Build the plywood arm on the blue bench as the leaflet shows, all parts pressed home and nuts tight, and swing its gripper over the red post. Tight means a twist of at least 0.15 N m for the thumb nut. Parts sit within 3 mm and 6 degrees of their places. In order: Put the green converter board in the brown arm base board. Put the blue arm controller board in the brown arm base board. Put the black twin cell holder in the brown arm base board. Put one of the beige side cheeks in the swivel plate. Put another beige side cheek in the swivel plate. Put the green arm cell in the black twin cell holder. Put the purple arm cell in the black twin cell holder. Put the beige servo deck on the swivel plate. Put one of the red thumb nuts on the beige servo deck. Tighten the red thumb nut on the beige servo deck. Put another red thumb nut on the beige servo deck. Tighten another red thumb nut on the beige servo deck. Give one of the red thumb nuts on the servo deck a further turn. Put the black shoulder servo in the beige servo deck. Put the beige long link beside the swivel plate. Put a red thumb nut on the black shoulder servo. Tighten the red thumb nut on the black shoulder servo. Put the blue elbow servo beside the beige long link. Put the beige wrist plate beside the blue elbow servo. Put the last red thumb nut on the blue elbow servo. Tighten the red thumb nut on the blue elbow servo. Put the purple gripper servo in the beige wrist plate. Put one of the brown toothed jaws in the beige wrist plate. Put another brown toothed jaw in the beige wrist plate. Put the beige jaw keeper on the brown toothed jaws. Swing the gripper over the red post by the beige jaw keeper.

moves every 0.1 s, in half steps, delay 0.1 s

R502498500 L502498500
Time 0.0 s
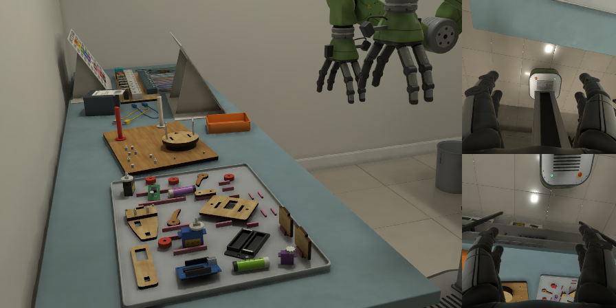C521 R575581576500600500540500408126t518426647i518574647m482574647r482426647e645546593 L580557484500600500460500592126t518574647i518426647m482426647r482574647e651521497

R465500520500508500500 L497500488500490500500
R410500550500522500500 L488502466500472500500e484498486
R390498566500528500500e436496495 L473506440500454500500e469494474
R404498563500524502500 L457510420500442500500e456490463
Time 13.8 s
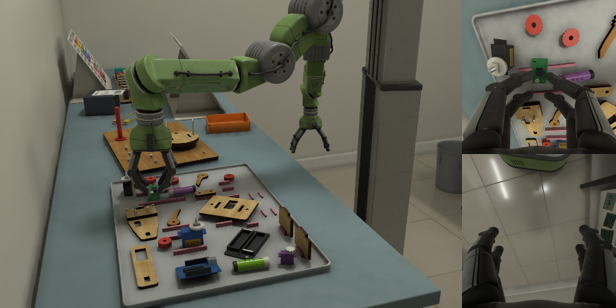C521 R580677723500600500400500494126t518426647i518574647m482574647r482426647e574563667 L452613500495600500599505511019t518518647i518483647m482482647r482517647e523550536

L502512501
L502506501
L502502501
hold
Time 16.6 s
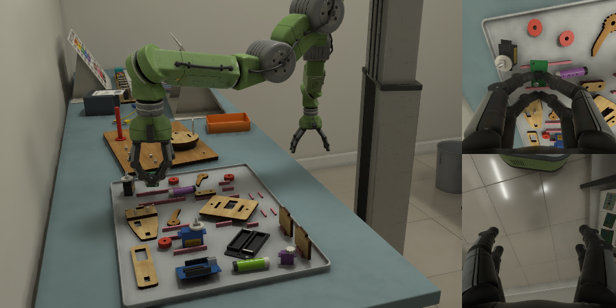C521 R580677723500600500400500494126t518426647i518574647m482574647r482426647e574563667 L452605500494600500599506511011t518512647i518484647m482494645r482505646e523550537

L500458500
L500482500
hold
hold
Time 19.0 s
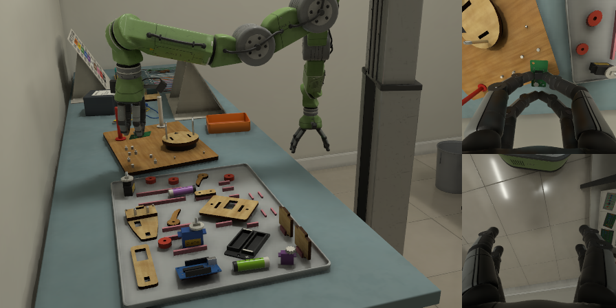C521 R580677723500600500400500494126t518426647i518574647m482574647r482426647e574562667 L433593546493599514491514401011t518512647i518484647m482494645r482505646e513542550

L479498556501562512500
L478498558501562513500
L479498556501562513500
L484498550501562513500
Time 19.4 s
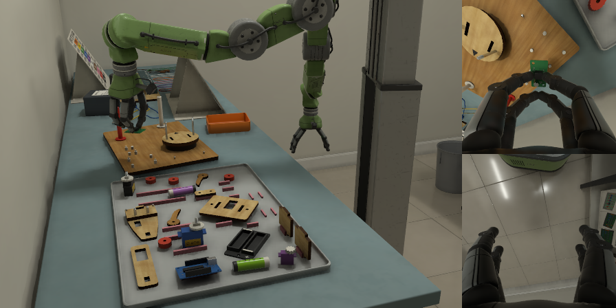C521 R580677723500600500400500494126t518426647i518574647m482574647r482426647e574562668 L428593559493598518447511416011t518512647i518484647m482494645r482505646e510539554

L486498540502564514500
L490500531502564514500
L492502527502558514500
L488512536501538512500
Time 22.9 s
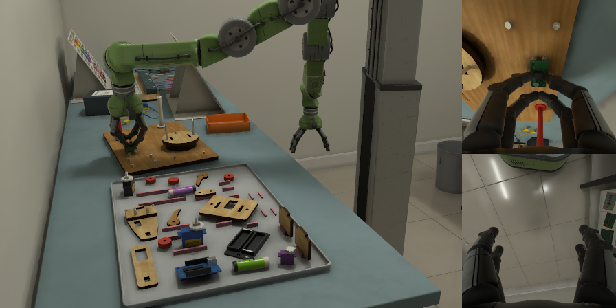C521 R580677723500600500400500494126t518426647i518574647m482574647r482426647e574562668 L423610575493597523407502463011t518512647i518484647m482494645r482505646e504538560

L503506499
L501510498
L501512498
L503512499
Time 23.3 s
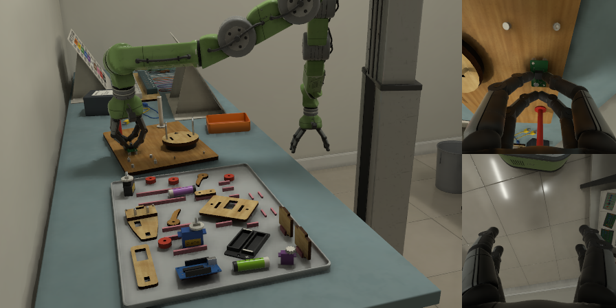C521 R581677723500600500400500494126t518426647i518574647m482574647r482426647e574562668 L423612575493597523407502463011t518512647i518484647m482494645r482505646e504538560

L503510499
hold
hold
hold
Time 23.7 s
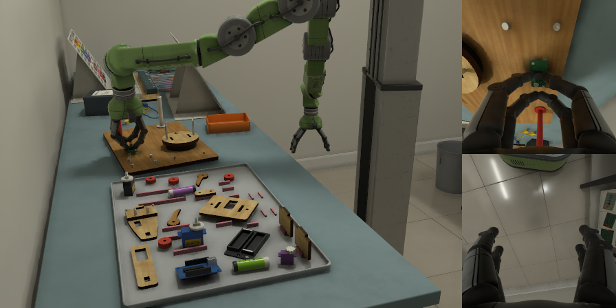C521 R581677723500600500400500494126t518426647i518574647m482574647r482426647e574562668 L423612575493597523407502463011t518512647i518484647m482494645r482505646e503537560

hold
L503504499t500488494i500521491m500514493r500486492
L503498497t500496497i500512495m500503497r500497497
Lt500505499i500500498m500491500r500510500
L501496498t500507500i500496499m500486501r500514501
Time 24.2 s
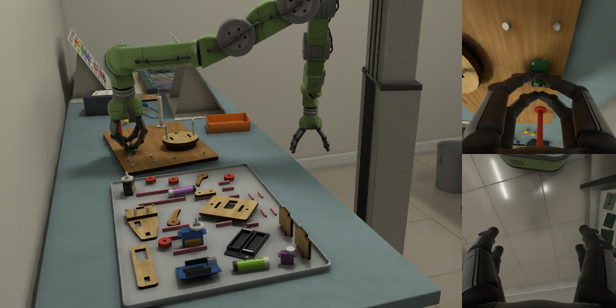C521 R580677723500600500400500494126t518426647i518574647m482574647r482426647e574562668 L423612575493597523407503463012t518512646i518485647m482494645r482506645e503538560

L501490498t500508501i500495500
L503480499
L504466500t500502500i500498500
L503452499
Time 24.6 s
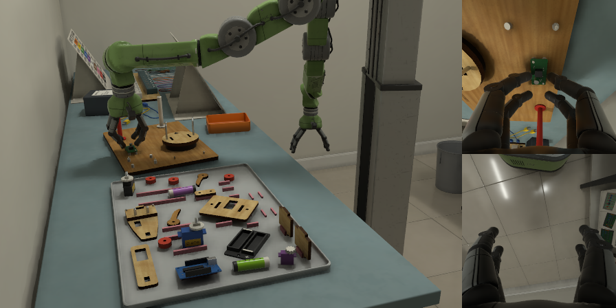C521 R580677723500600500400500494126t518426647i518574647m482574647r482426647e574562668 L423609575493597523407502463024t518520647i518480647m482481646r482519646e504538560

L501446498t500499500
L503446499i500501500
L502452501
L503462499
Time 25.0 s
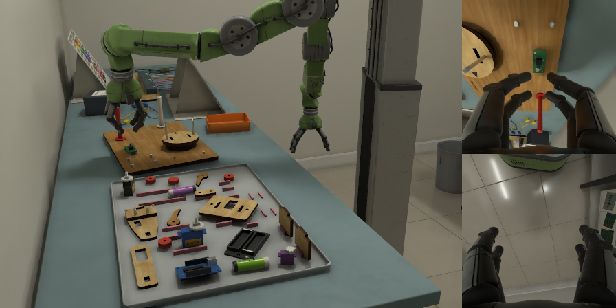C521 R580677723500600500400500494126t518426647i518574647m482574647r482426647e574562668 L423598575492597523407502463023t518519647i518480646m482480646r482519646e505537560

L501476498
L501490498
hold
hold
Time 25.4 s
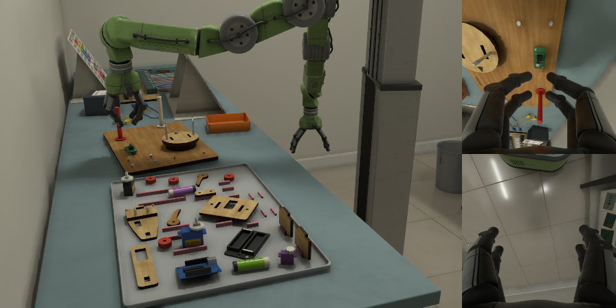C521 R580677723500600500400500494126t518426647i518574647m482574647r482426647e574562668 L423594575493597523407502463022t518519647i518481646m482480646r482519646e505536560

hold
B498504500
B494515499
B488530498
B484540498
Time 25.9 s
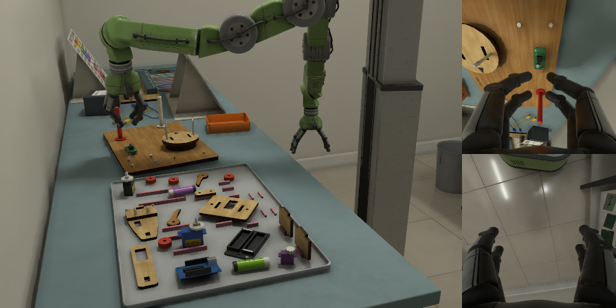C521 R581678722500600499400500494126t518426647i518574647m482574647r482426647e575562665 L424594574493597523407502463022t518519647i518481646m482480646r482519646e506536558

B483543499
B485537499
B490523499
hold
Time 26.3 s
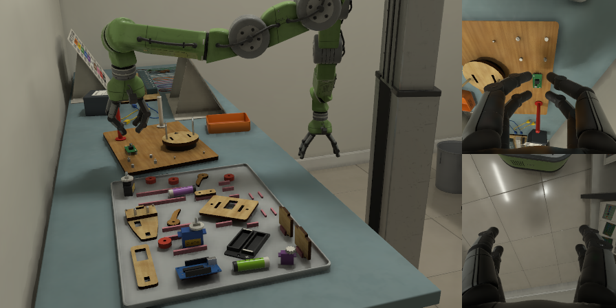C521 R588677703500600501400500495126t518426647i518574647m482574647r482426647e581562648 L430594554493597524407502463022t518519647i518481646m482480646r482519646e511536541

hold
hold
hold
hold
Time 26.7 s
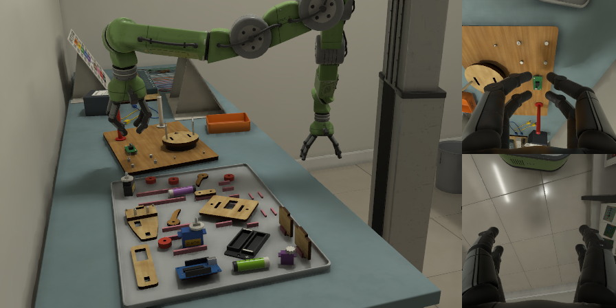C521 R588678703500600499400500495126t518426647i518574647m482574647r482426647e582562647 L430594556493597523407502464022t518519647i518481646m482480646r482519646e511535539

hold
hold
hold
hold
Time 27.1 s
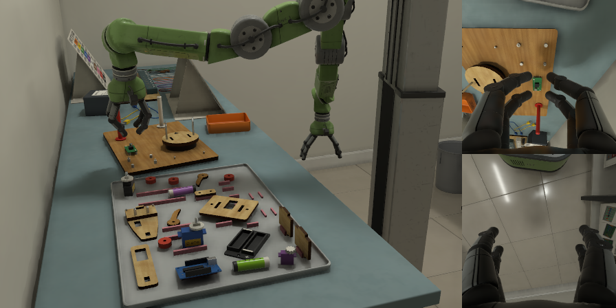C521 R588677701500600500400500495126t518426647i518574647m482574647r482426647e582562646 L430594553493597524407502463022t518519647i518481646m482480646r482519646e512536539

hold
L515498472497490497500t500502500i500497500m500498500r500502500
L527498433494480493500t500508500i500492500m500492500r500508500
L539498401492470492500t500513500i500487500m500487500r500513500
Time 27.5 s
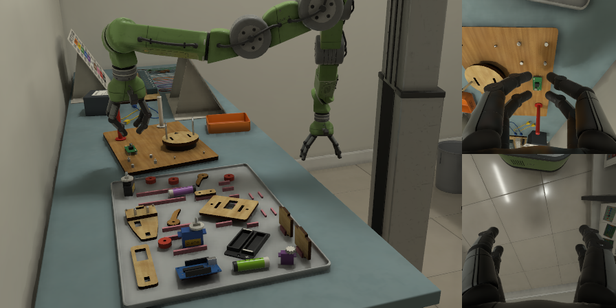C521 R588678702500600500400500495126t518426647i518574647m482574647r482426647e582562646 L431594553493597522408503461023t518519647i518481646m482480646r482520646e512536538

L546500387491464491500t500517500i500483500m500483500r500517500
L548500381490462489500t500514500i500486500m500486500r500514500
L548500381490462489500
L548500381487462490500
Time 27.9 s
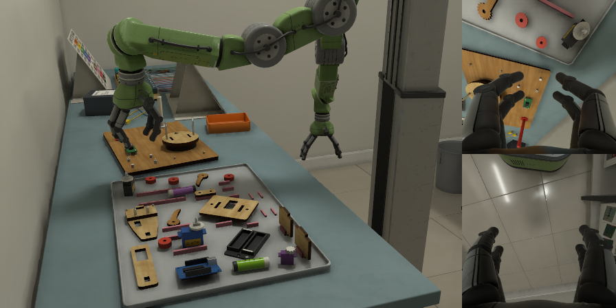C521 R588677702500600500400500495126t518426647i518574647m482574647r482426647e582562646 L440594530495599515420505440056t518536647i518465647m482464647r482535647e519540531

L549500380486462492500t500501500i500498500r500502500
L547500379486460492500
L549500380487460494500
L549498380487460494500
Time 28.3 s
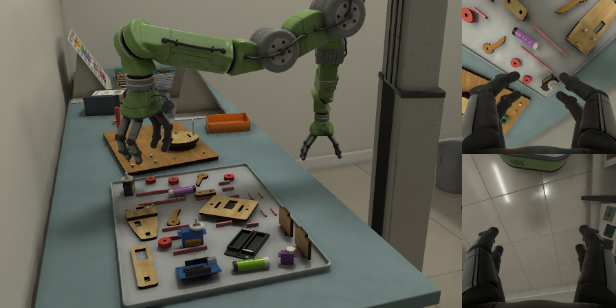C521 R588677702500600500400500495126t518426647i518574647m482574647r482426647e582562646 L449594505497600506441503419063t518540647i518461647m482461646r482539647e524541524

L549500380486462496500
L549500380486462496500
L548500381486460496500
L548498381486460498500
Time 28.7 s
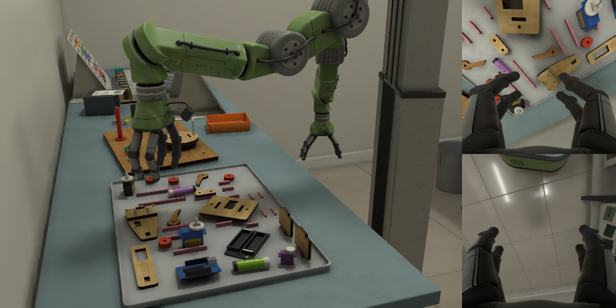C521 R588677702500600500400500495126t518426647i518574647m482574647r482426647e582562646 L460595479500600497466497406063t518540647i518461647m482461646r482539647e528542516

L548498381483462499500
L548500381484462502500
L548500383484462502500
L543498392483458503500
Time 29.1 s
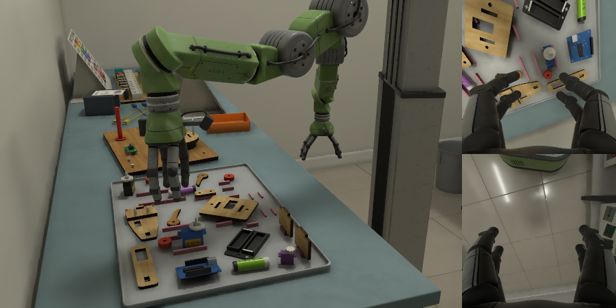C521 R588677702500600500400500495126t518426647i518574647m482574647r482426647e582562646 L470595453503599487494487401063t518540647i518461647m482461646r482539647e530541507

L538500405482458505500
L536518415486470502500
L531538424490484502500
L520548454495492502500
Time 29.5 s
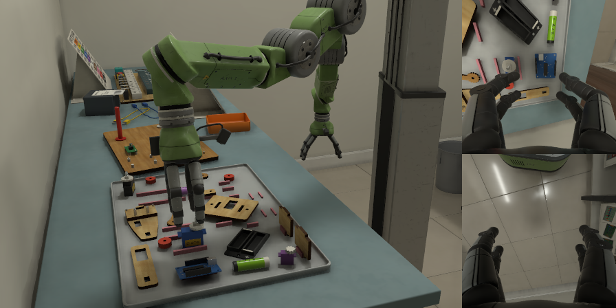C521 R588677702500600500400500495126t518426647i518574647m482574647r482426647e582562646 L478596432506597478522477405063t518540647i518461647m482461646r482539647e530539499

L509546484
L502530501
hold
hold
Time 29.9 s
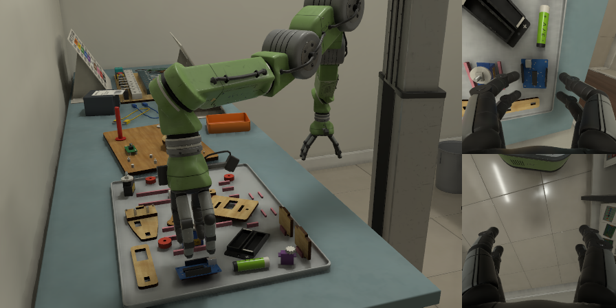C521 R588677702500600500400500495126t518426647i518574647m482574647r482426647e582562646 L481606425506597477525476406063t518540647i518461647m482461646r482539647e531539495

hold
hold
hold
L502510501
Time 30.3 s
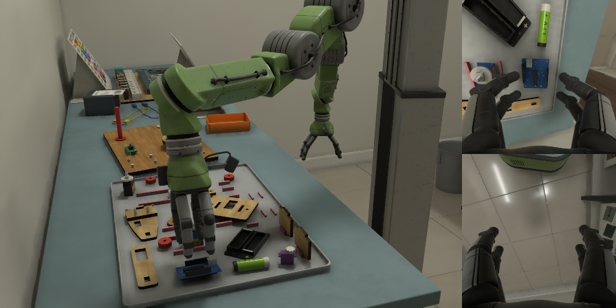C521 R588677702500600500400500495126t518426647i518574647m482574647r482426647e582562646 L481606426506597476525476406063t518540647i518461647m482461646r482539647e531540496

L504522502497502501500
L504528502
L504528502497500501500
L502524501
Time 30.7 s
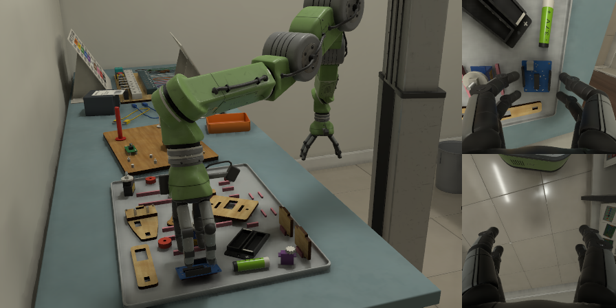C521 R588677702500600500400500495126t518426647i518574647m482574647r482426647e582562646 L481611426506597475524475406063t518540647i518461647m482461646r482539647e531541496

L502522501
L502516501
L502512501
L504506502
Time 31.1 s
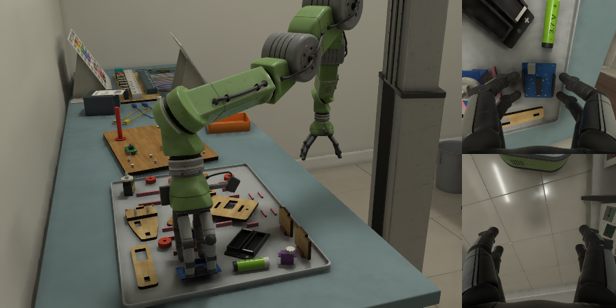C521 R588677702500600500400500495126t518426647i518574647m482574647r482426647e582562646 L481615426506597475525474407063t518540647i518461647m482461646r482539647e531541496

L504502502
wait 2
Lt500494500i500505500m500505500r500494500
Lt500489500i500510500m500511500r500489500
Lt500496500i500506500m500506500r500494500
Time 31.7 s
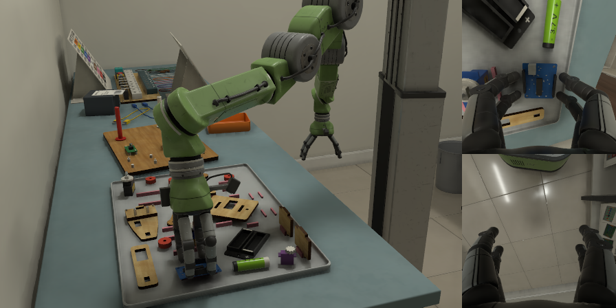C521 R588677702500600500400500495126t518426647i518574647m482574647r482426647e582562646 L481616426505597475525474407062t518539647i518461646m482461646r482539647e530541496

Lt500492498i500514498m500513498r500488498
Lt500488496i500521495m500520495r500481495
Lt500486496i500522495m500521495r500479495
hold
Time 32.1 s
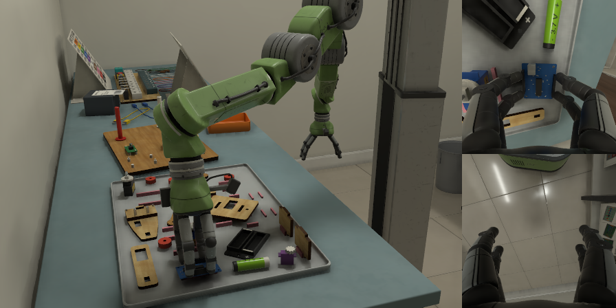C521 R588677702500600500400500495126t518426647i518574647m482574647r482426647e582562646 L481616426505597475525474407052t518534646i518466646m482466646r482534646e531541496

Li500520496
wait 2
L502496501
L502490501
L502484501
L502476501
L502450501
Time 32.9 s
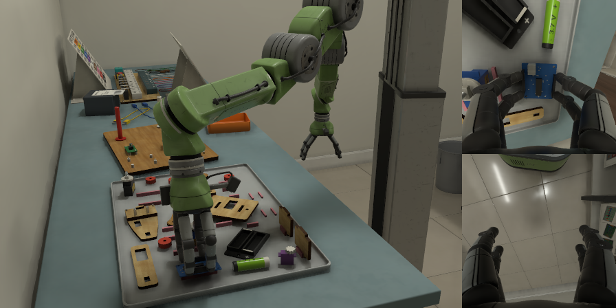C521 R588677702500600500400500495126t518426647i518574647m482574647r482426647e582562646 L481615426505597475525474407051t518534646i518466646m482466646r482533646e531541496

L502428501
L502448501
L502480501
hold
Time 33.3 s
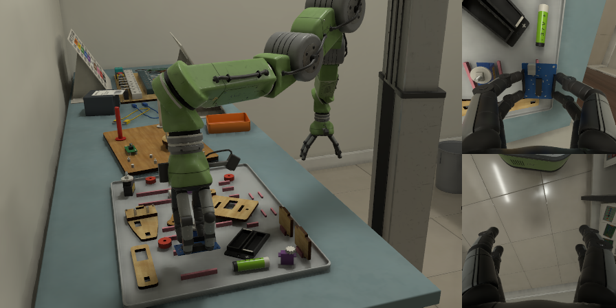C521 R588677702500600500400500495126t518426647i518574647m482574647r482426647e582562646 L481604426505597474525474407051t518534646i518466646m482466646r482533646e532541497

L502498501
hold
hold
hold
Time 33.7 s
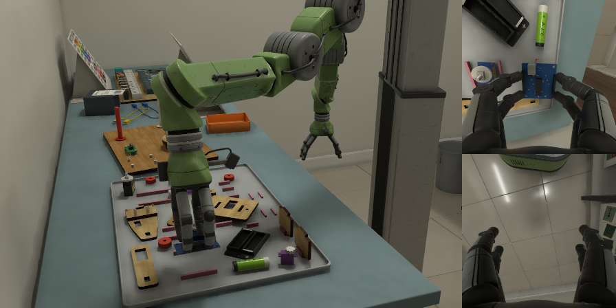C521 R588677702500600500400500495126t518426647i518574647m482574647r482426647e582562646 L481604426505597475525474407051t518534646i518466646m482466646r482533646e531541497

hold
L500466504
L497438516
L484440552502498501500
L471464590505496502500
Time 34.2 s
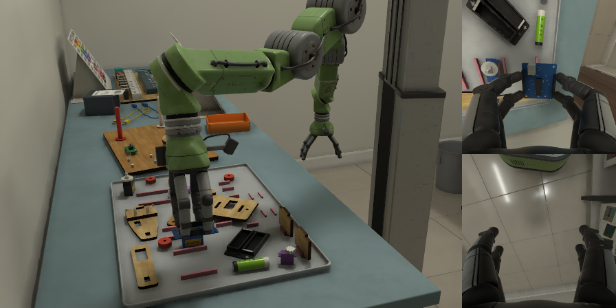C521 R588677702500600500400500495126t518426647i518574647m482574647r482426647e582562646 L480596428505597475525474407051t518534646i518466646m482466646r482533646e532540497

L461482612507496503500
L461494618508496501500
L461498618508496501500
L461500616508498501500
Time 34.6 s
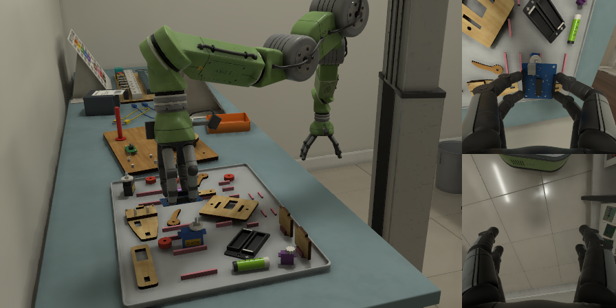C521 R588677702500600500400500495126t518426647i518574647m482574647r482426647e582562646 L472593451504598479528479406051t518534646i518466646m482466646r482533646e531543507

L461500616508498501500
L461498616507496503500
L460498616507496503500
L461500616508496501500
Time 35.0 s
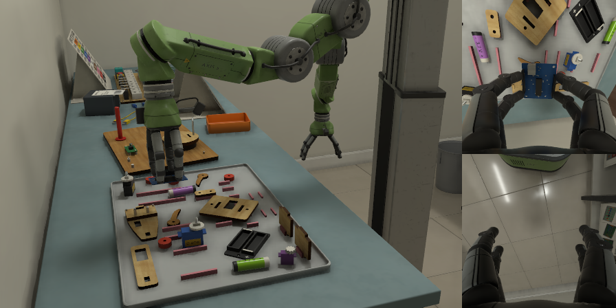C521 R588677702500600500400500495126t518426647i518574647m482574647r482426647e582562646 L463593475502599483531483406051t518534646i518466646m482466646r482533646e530546517

L460498616508496501500
L460498614507496503500
L460498614507496503500
L462500615508496501500
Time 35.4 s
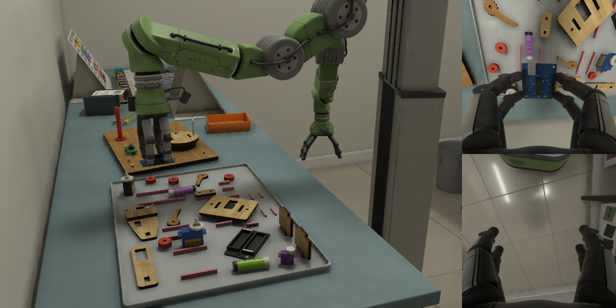C521 R588677702500600500400500495126t518426647i518574647m482574647r482426647e582562646 L454593499501599488533488407051t518534646i518466646m482466646r482533646e527546525

L462500615508498501500
L461498612507498503500
L461498612507496503500
L463498613507496503500
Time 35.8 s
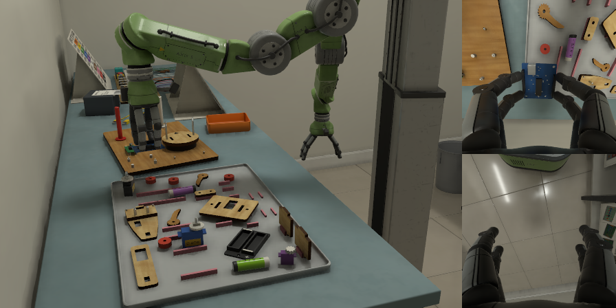C521 R588677702500600500400500495126t518426647i518574647m482574647r482426647e582562646 L446593524501600492536492407051t518534646i518466646m482466646r482533646e522544534

L463502613509496504500
L464510606509496504500
L472530582507498503500
L484550552
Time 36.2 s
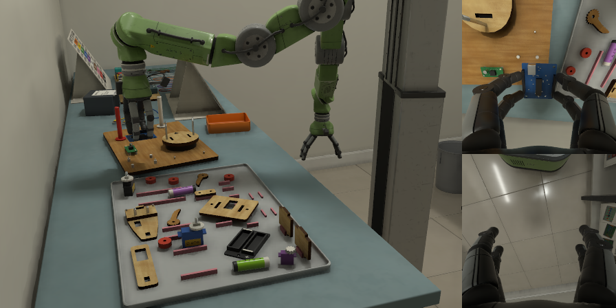C521 R588677702500600500400500495126t518426647i518574647m482574647r482426647e582562646 L437595547499600497539498408051t518534646i518466646m482466646r482533646e515541542

L493558521
L498554504
L502542496
L503528497
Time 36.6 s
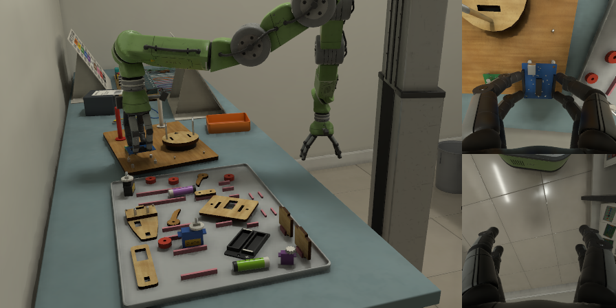C521 R588677702500600500400500495126t518426647i518574647m482574647r482426647e582562646 L436607552499600498539499408051t518534646i518466646m482466646r482533646e513541545

L502512496
hold
hold
hold
hold
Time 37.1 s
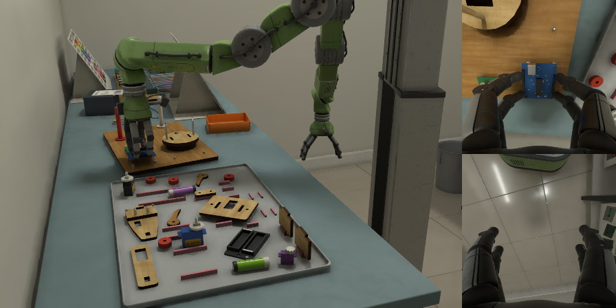C521 R588677702500600500400500495126t518426647i518574647m482574647r482426647e582562646 L435609552499600498539499408051t518534646i518466646m482466646r482533646e513542545

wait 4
L502502495500498500500
L504506491501498498500
Lt500488498i500520495
hold
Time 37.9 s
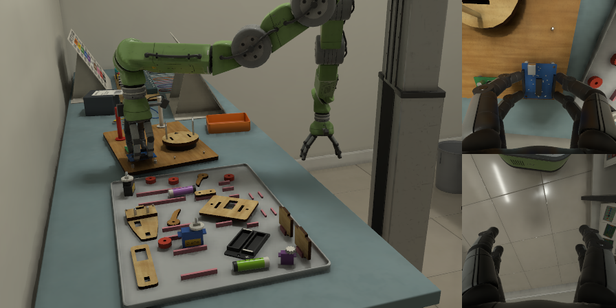C521 R588677702500600500400500495126t518426647i518574647m482574647r482426647e582562646 L436610551499600499539499408051t518534646i518466646m482466646r482533646e513542544

hold
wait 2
L503498499501500503500
hold
L503502499
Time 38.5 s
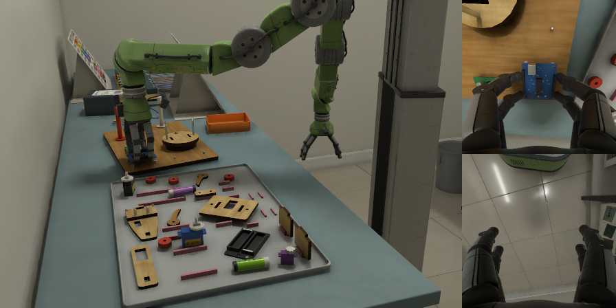C521 R588677702500600500400500495126t518426647i518574647m482574647r482426647e582562646 L436610551499600499539499408051t518534646i518466646m482467646r482533646e513542544

hold
L503506499
L503506499
L503508499
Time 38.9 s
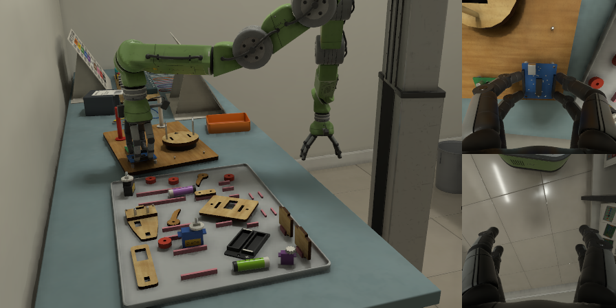C521 R588677702500600500400500495126t518426647i518574647m482574647r482426647e582562646 L436611551498600499539500408051t518534646i518466646m482467646r482533646e513543544

L503508499
L501508498
L503508499
hold
